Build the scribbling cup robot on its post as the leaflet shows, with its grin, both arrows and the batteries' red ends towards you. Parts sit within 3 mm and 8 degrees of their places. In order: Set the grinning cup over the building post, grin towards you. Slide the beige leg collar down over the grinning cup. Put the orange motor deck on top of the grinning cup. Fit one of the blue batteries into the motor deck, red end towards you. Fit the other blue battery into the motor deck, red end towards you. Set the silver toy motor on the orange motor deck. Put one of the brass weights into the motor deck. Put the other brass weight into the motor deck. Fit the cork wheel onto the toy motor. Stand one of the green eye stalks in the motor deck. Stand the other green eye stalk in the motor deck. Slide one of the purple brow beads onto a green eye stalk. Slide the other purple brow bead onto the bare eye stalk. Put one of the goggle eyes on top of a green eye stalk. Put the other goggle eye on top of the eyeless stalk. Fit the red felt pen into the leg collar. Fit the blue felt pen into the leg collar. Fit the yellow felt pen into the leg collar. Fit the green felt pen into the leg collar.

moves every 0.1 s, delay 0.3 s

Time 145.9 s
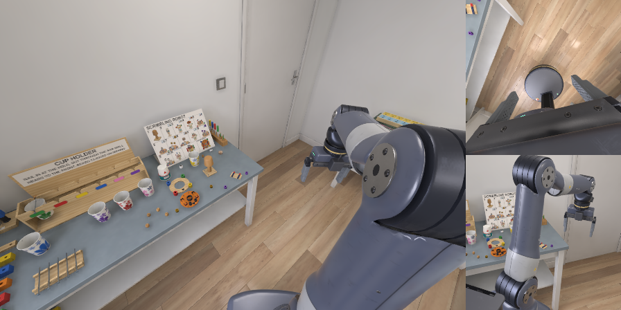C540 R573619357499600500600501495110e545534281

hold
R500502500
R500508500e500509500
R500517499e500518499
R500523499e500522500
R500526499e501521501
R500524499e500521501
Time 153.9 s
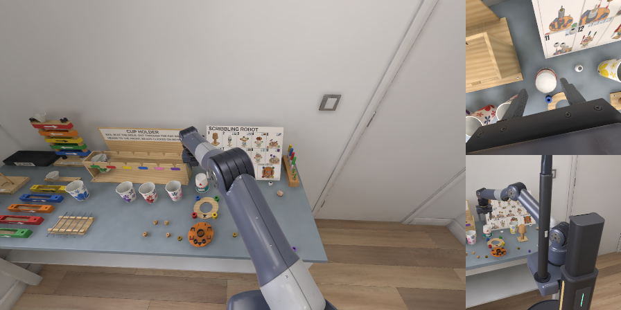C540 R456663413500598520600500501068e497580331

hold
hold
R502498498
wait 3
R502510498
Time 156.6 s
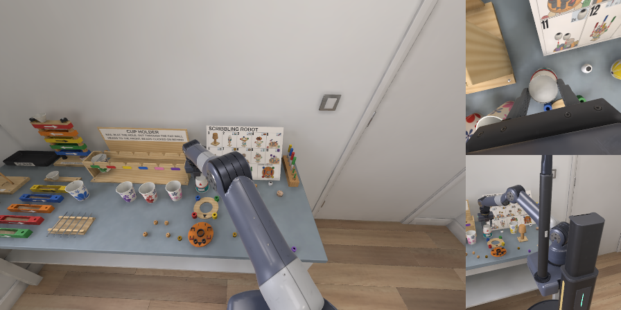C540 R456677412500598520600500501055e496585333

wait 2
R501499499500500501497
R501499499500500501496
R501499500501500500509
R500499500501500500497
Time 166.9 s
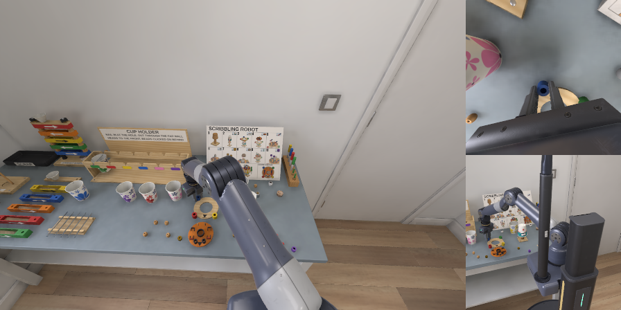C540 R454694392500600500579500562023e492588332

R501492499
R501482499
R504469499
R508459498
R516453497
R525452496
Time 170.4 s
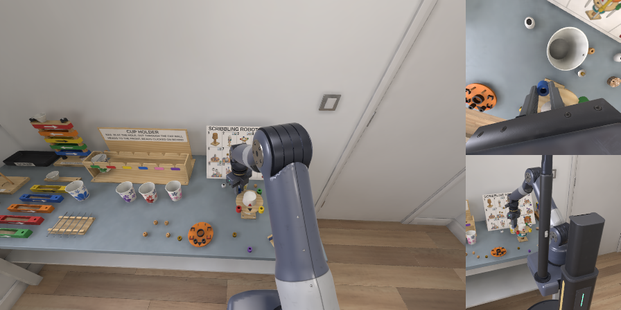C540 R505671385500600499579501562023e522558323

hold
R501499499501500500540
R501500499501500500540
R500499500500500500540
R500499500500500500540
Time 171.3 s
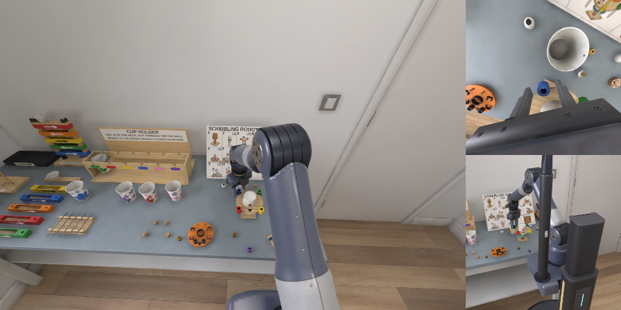C540 R505672386500600500579500562057e522558323

R504499495500498500500
R510499489500494500500
R517499482500493500500
R523499475500496500500
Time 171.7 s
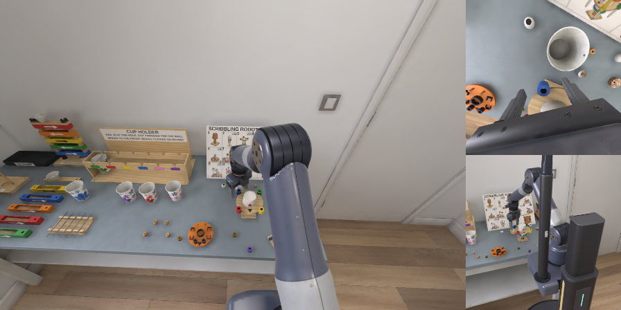C540 R505672385500600500578500563074e522557323

R523500475
R518501480
R511504488
R505506494
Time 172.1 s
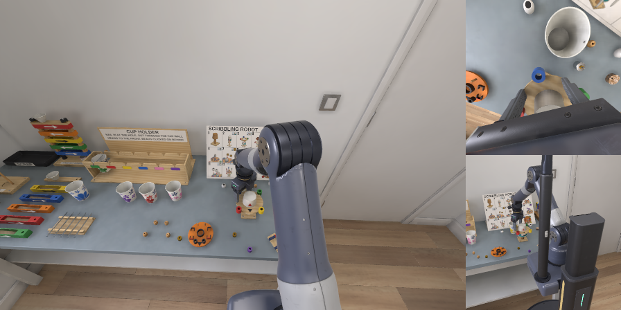C540 R513672377500600500574500567074e526552318

R502509498
R501513498
R502514498
hold
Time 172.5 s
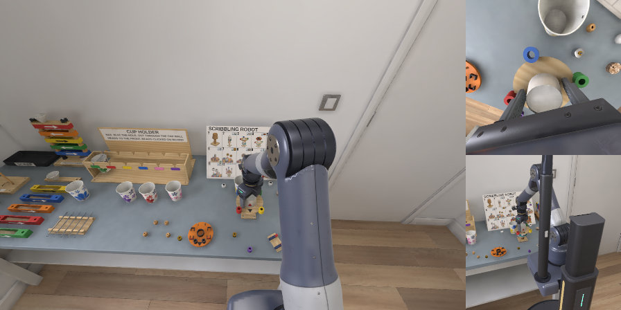C540 R516673374499600500574500567074e527551317

hold
R502507498
R502499498
R502489498
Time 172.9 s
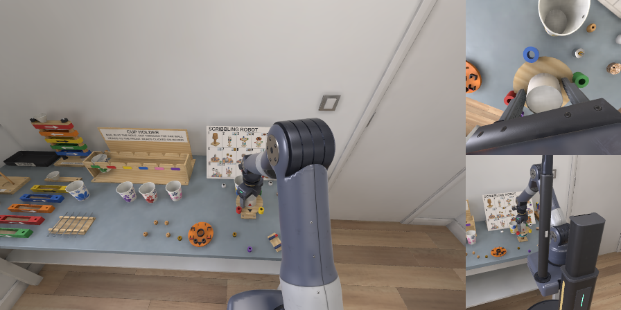C540 R516673374499600500574500567074e527552318

R501478499
R500471499
R499468500
R496467498500499500500
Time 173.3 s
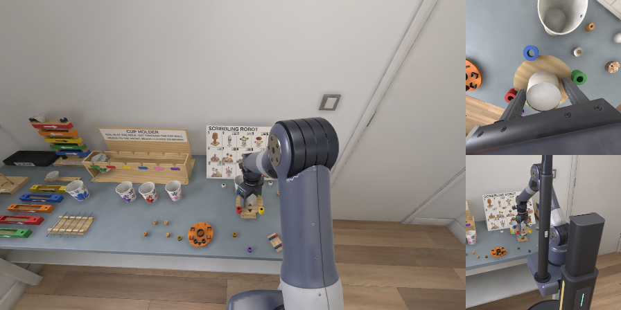C540 R517667373500600500574500567074e528549314

R491470494500498500464
R481483488500496500500
R470497484500495500500
R462510480500493500500
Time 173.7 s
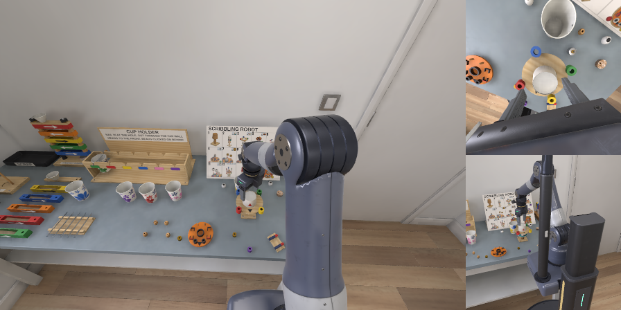C540 R513654371500600500572500569070e528544306

R457518477500492500500
R456522477500492500500
R456522477500492501500
R456522476500491501500
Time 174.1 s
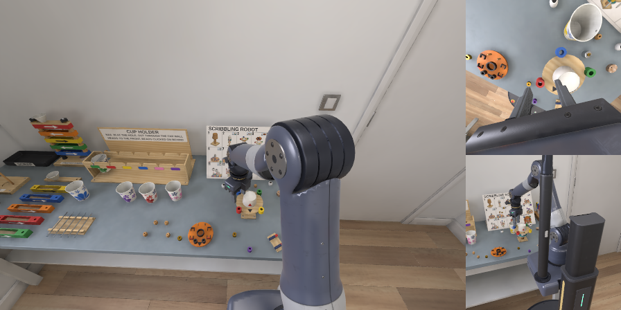C540 R499658364500600500566500575038e522544304

R456522477500491501500
R456522477500492501500
R457522477500492501500
R465522481500493500500
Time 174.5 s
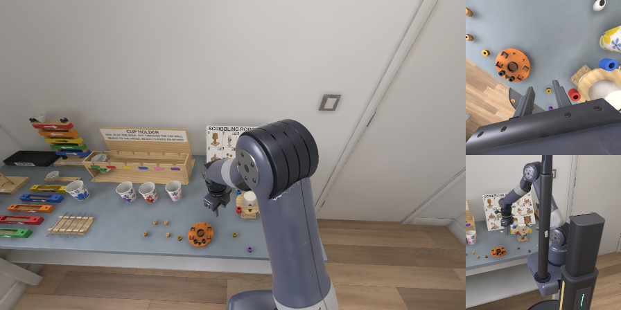C540 R480668354500600500556500583038e511547305

R475522486500495500500
R487519493
R496515497
R500508499500500501500
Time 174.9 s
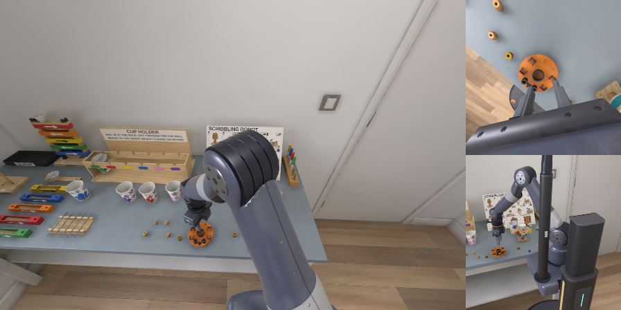C540 R463679346501600500547499588038e499553306

hold
hold
R501499500
hold
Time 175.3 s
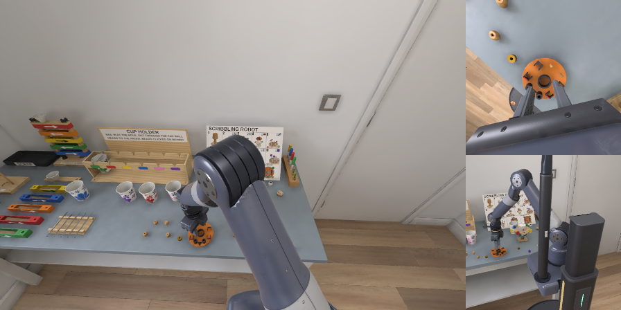C540 R463682345500600500547500588038e497555307

hold
R502506500
R503512500500501500500
R503517500
R502518500
R501514500
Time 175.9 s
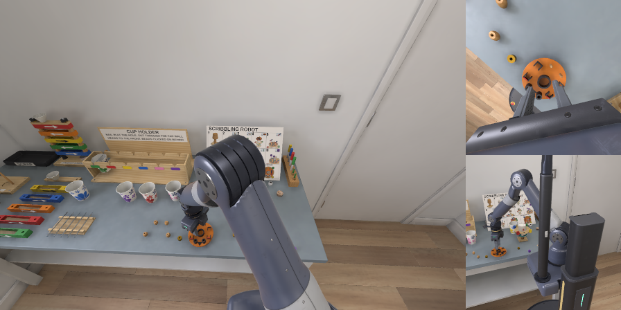C540 R463684346500600500547500588038e496557309

R500508500
hold
R501500499
R501499499500500500462
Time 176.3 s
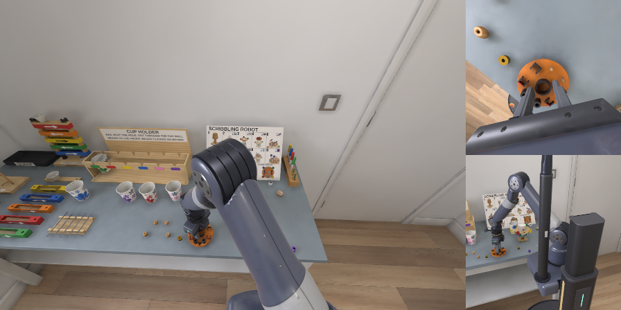C540 R464691346500600500547500588038e494561312

hold
hold
hold
hold
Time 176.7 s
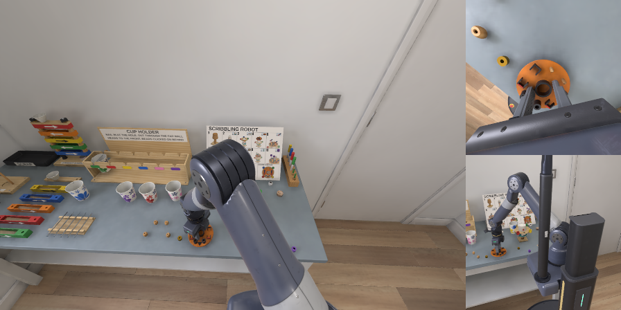C540 R464691346500600500547500588032e494561312

hold
R501492499
R502483499
R504471501
R507462503500501500500
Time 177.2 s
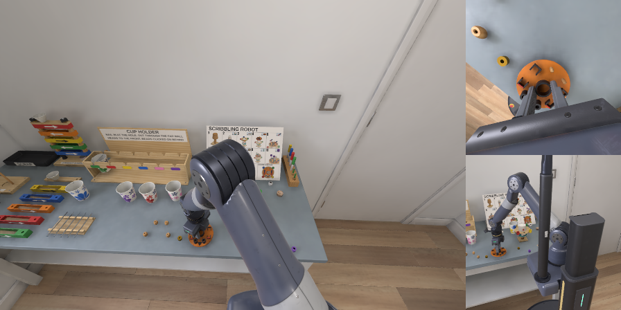C540 R464690345500600500547500588031e494560311

R514457507
R522457510500501500500
R530460514
R535466517500501500500
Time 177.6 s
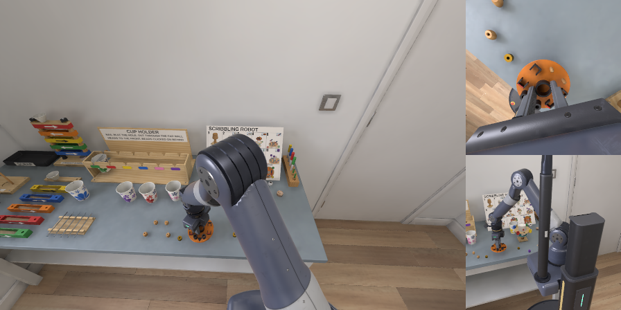C540 R467675347500600500548500588031e502551305

R538471519500502500500
R541475520500502499500
R543479522500502499500
R544482522
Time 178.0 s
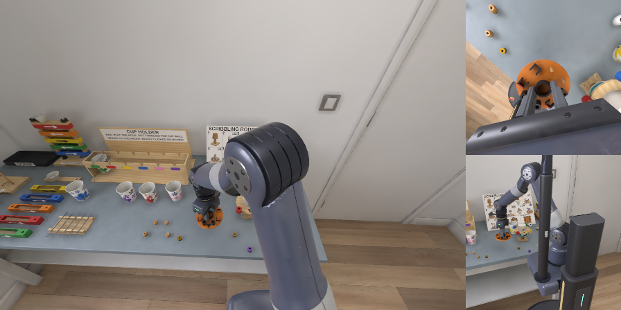C540 R479662353499600500549500587031e514544301

R545483522500502500500
R545485522500502500500
R541492521
R537500519500501499500
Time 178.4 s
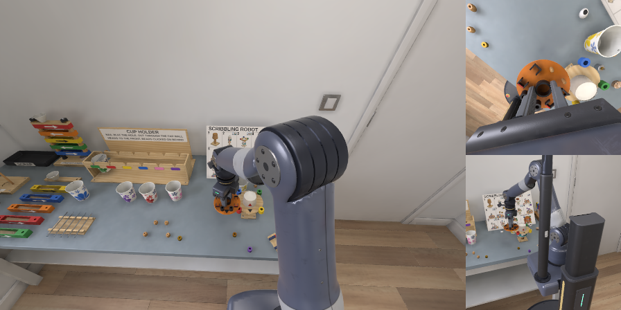C540 R499652364499600500552500585031e523542301

R528510514
R517517508500501500500
R508516503
R503509500
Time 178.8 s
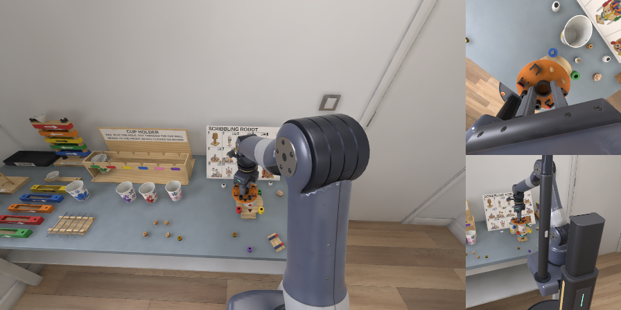C540 R515652372500600499553501585031e529543305

hold
R500500499
hold
hold
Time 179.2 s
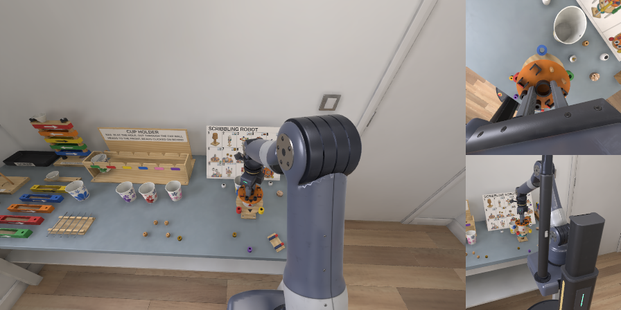C540 R517657373500600499554501584031e529545308

hold
R500501499501500500500
R500502499501499500500
R500502500
R500502500
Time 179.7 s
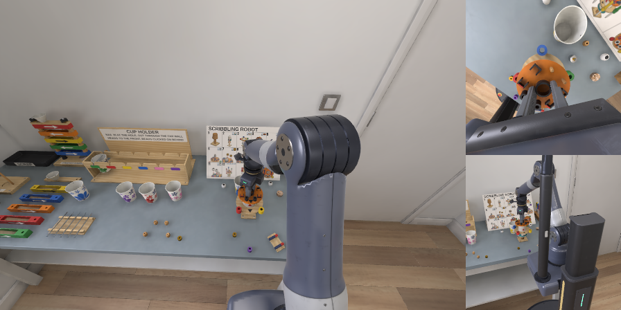C540 R516657373500600500554500584031e529545308

R500502499
R501502499
R501502499
R501502499
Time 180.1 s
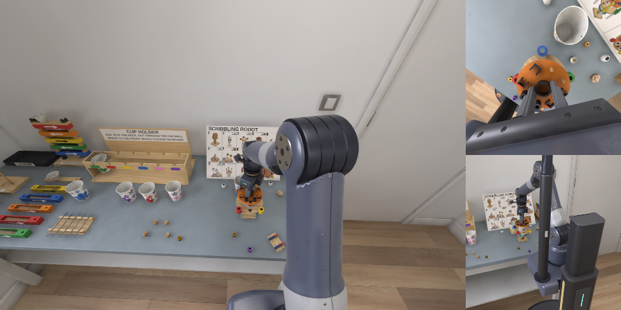C540 R516658373500600500553500585031e529545309

R501502499
hold
hold
R500500500
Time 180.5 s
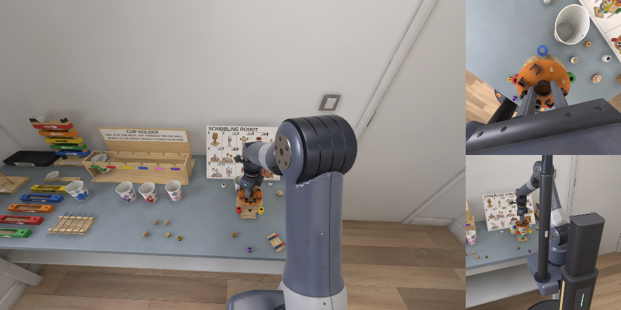C540 R516659373500600500553500585031e529546309

hold
hold
R501502499
R501505499
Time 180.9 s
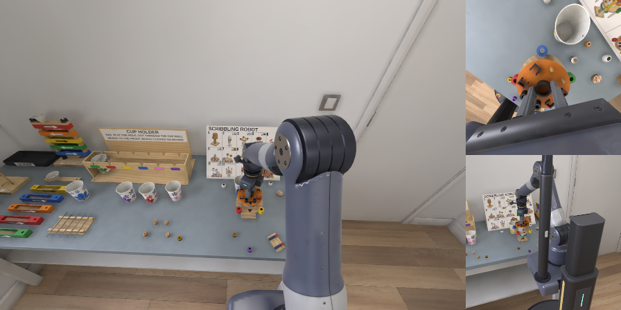C540 R516660373500600500553500585031e529546310

R501507499
R501509499500499500500
hold
hold
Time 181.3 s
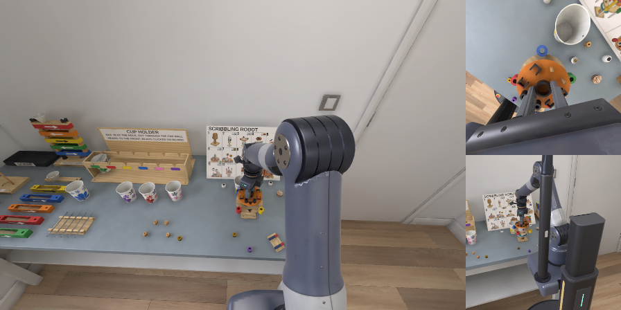C540 R516660374500600501553500585031e529546310

R501504499
R501500499
R501499499500501499500
R500499499500501499510
R500499499500501500506
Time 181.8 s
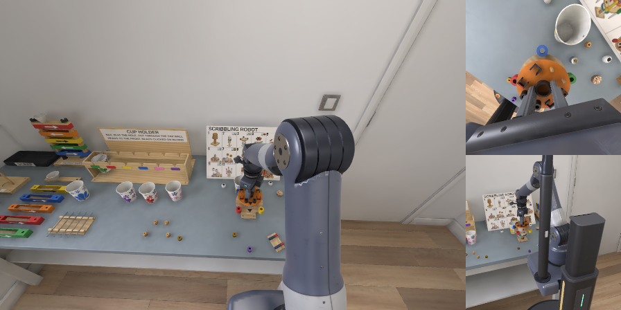C540 R516660373500600501553500585031e529546310

hold
hold
R501498499
R501489499
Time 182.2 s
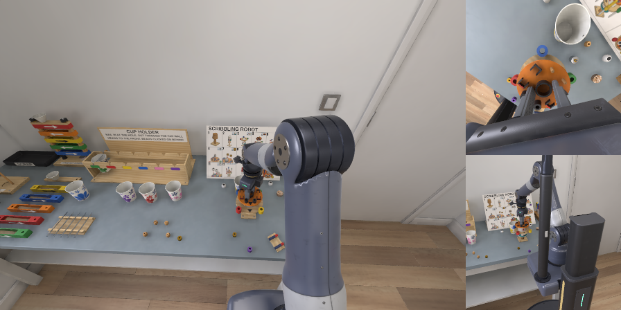C540 R516660373500600500554500584037e529546310

R501479498500499500500
R504476495500496500500
R508478490500493500500
R514489481500487500500
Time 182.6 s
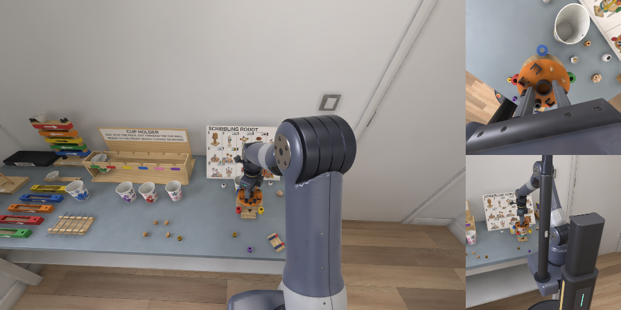C540 R516656373500600500553500585037e529544307

R520500473500480500483
R524511467500476500500
R526518463499474500500
R527523463499473500500
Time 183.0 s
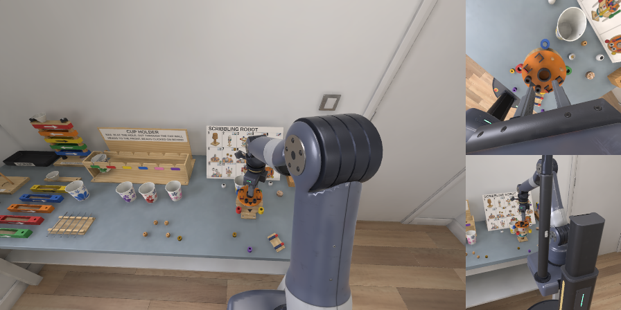C540 R521651367500600501540499592036e532540299

R526525464500473500500
R526527464500473500500
R525528466500474500500
R523532469499476499500
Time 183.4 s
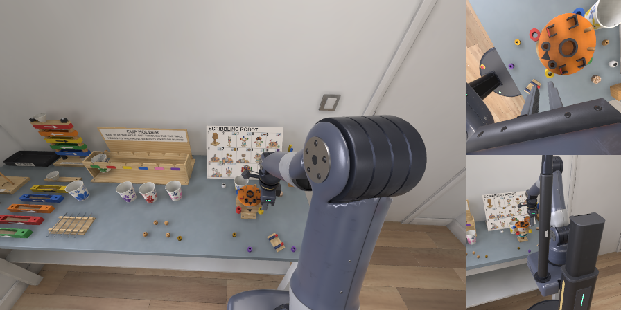C540 R533660350499600501497499600020e536538294

R520535471499479499500
R515535479500485500500
R510534486500490500500
R504526494500495500500
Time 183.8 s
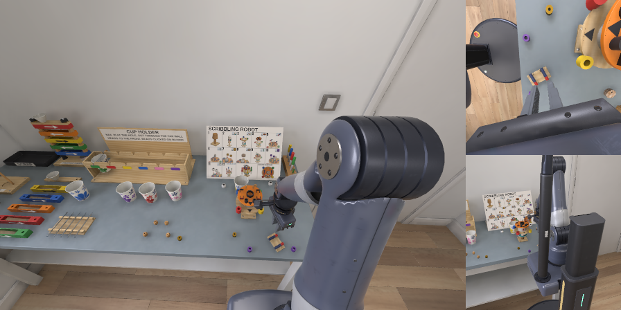C540 R543674337500600500462500593020e540540298

R501517499
R500509500
hold
hold
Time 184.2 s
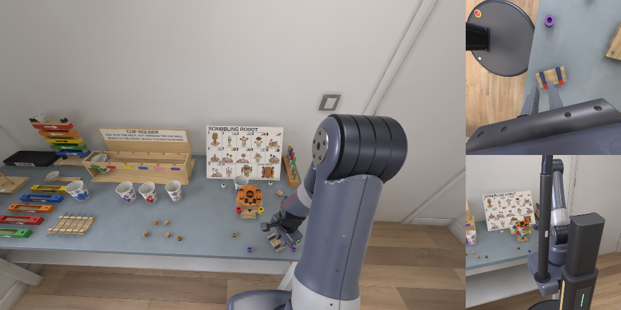C540 R545686333499600500454500589020e543546310

hold
hold
hold
R500500500
hold
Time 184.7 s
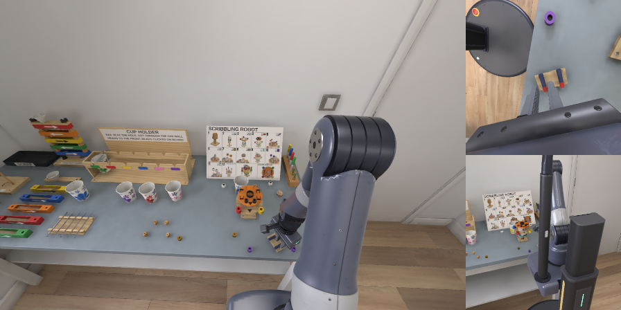C540 R545687333500600500454500589020e543546310

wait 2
R501505500500501500500
R501510500
R501514500500501500500
R501515499
R501511499
R500507500
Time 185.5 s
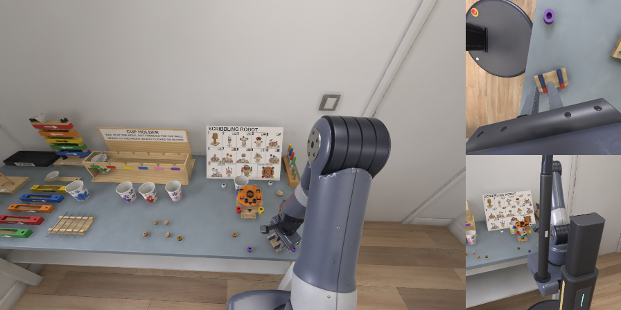C540 R546690333500600500455500589020e544549315

hold
hold
R501499499500500500480
R501500499
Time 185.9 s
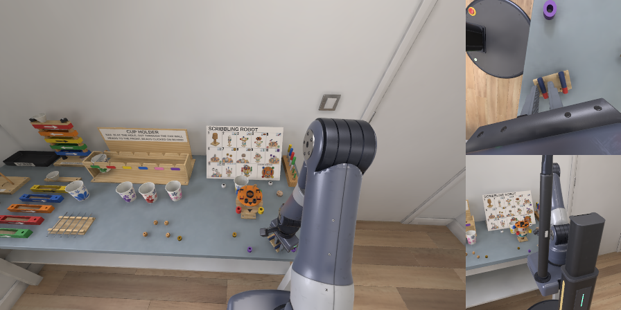C540 R546694333500600500455500589020e544552318

hold
hold
hold
hold
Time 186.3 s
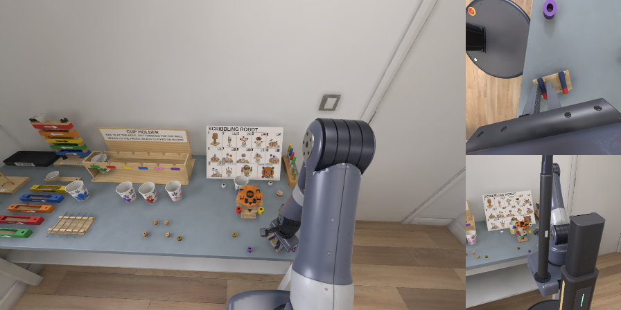C540 R546694333500600500455500589010e544552318

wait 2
R500493499
R500483499
R499471500500501500500
R498461502500504500500
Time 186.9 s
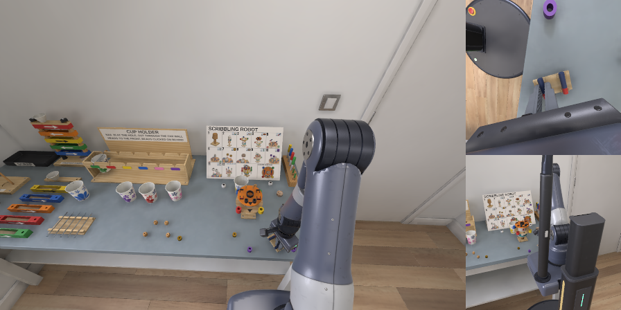C540 R546693333500600500455500589009e544551317

R495454505500508500500
R492450508500513500500
R488453513500520500500
R484459517500526500500
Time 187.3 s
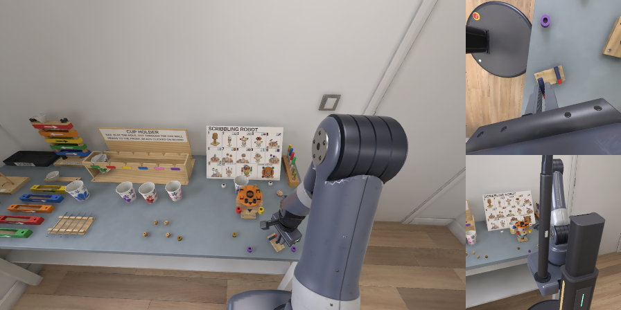C540 R544674335500600500463500593009e541541301

R481466520500530500500
R481474521500531500500
R481481521500531500500
R481486521500531500500
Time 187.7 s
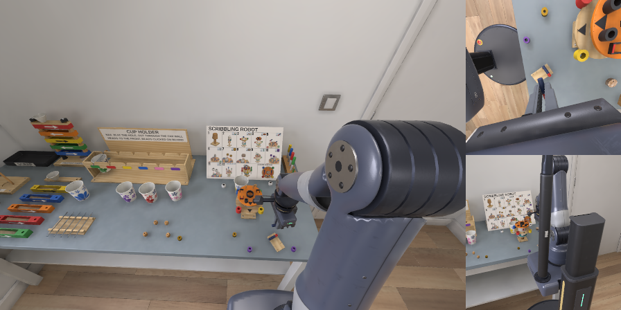C540 R537658343500600500502500600009e538535287

R480489521500532501500
R481492520501531501500
R480493521501531500500
R480493521500531500500
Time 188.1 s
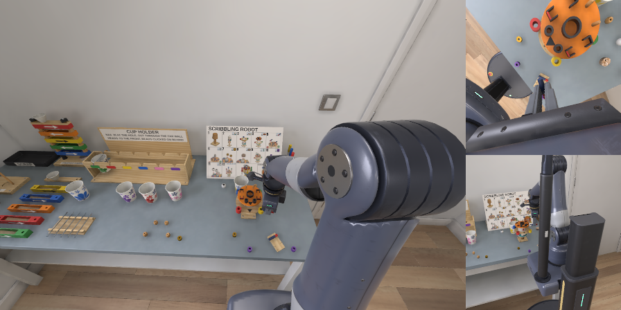C540 R529652351500600499541500591009e535536289

R481494521500532501500
R481495520501532501500
R481496520501531500500
R481498520500531500500
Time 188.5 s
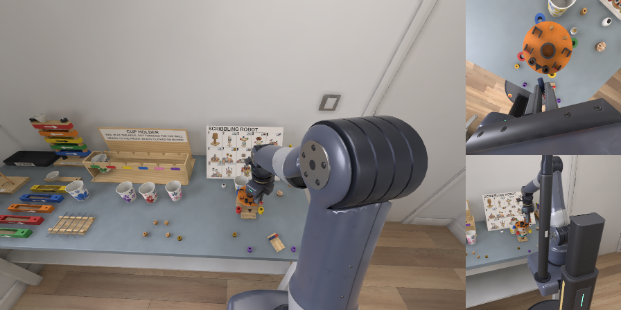C540 R521650360500600499578500562009e532538295

R481503520500530501500
R482508519501529501500
R486514515501523500500
R491518510501515500500
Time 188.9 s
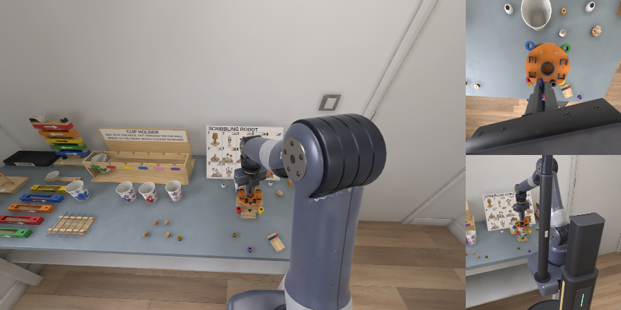C540 R511650370500600499599500515009e528542302

R496516505501507501500
R499509500500502501500
R501503499
hold
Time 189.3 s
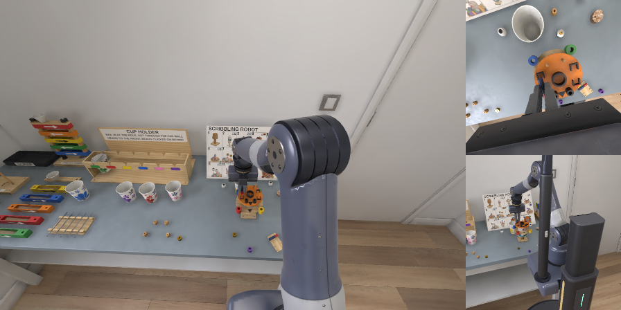C540 R507657374500600500600500496009e525546308

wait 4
R501499498
hold
hold
hold
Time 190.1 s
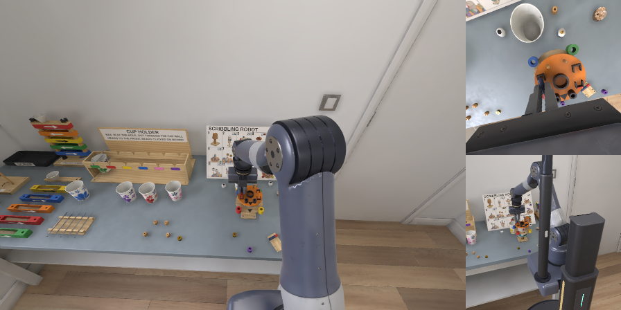C540 R507657374499600500600501496009e525546309

R500500499
R500502499
R501503499
R501503499
R501502500
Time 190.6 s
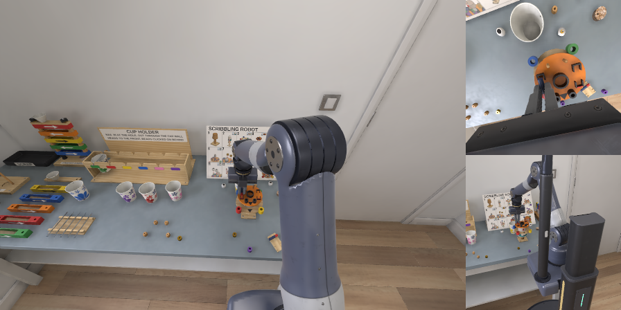C540 R507658373499600500600501496009e525546309

R500502500
R500502500
R501502499
R501502499
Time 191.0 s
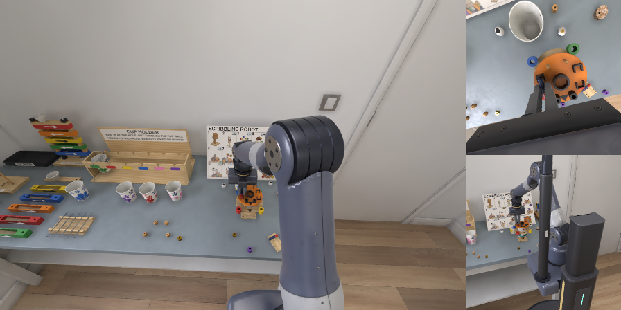C540 R507659374499600500600501496009e525547310

hold
hold
hold
R500501499500500498500
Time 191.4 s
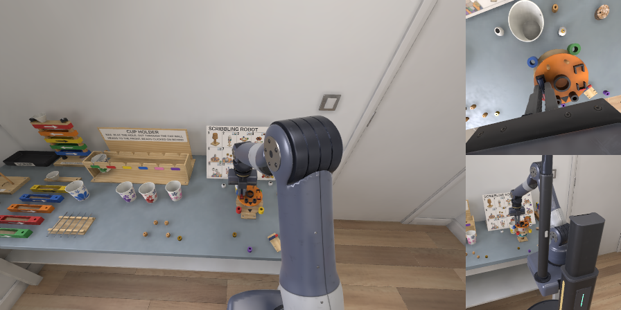C540 R507660374499600500600501496009e525547310

R499502499501501496500
R499505499500501496500
R500507499500500498500
R500509499
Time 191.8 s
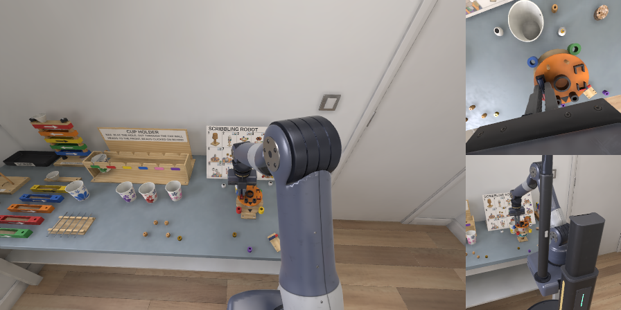C540 R507660374502600500600498496009e524547310

R500509499
hold
R500508499
hold
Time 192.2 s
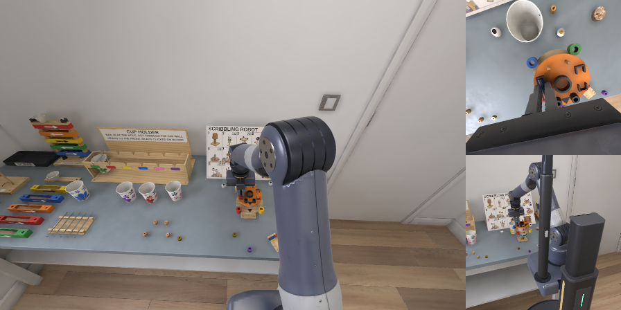C540 R507661374504600501600496495009e523548312

hold
R501503499499500502500
R501499499499500503500
R502498499500500503500
R502498499500500503510
R502499499500500502506
R501499499
